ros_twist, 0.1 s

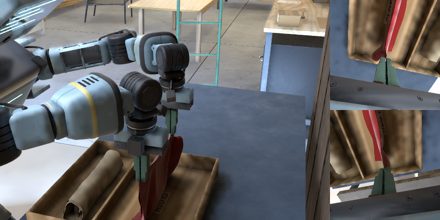R 598 -102 965, 0 1 -100, 100 -2 0, 2. L 602 147 966, 1 -1 -100, -100 1 -1, 1. Base. Camera 869 -895 1497, -24 88 -40, 96 27 1

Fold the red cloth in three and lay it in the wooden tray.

right_twist: {linear: {x: 0.112, y: -0.005, z: -0.115}, angular: {x: 0.00, y: 0.00, z: 0.00}}
right_gripper: {position: 0.000}
left_twist: {linear: {x: 0.116, y: -0.001, z: -0.117}, angular: {x: 0.00, y: 0.00, z: 0.00}}
left_gripper: {position: 0.002}
cmd_vel: {linear: {x: 0.000, y: 0.000}, angular: {z: 0.00}}
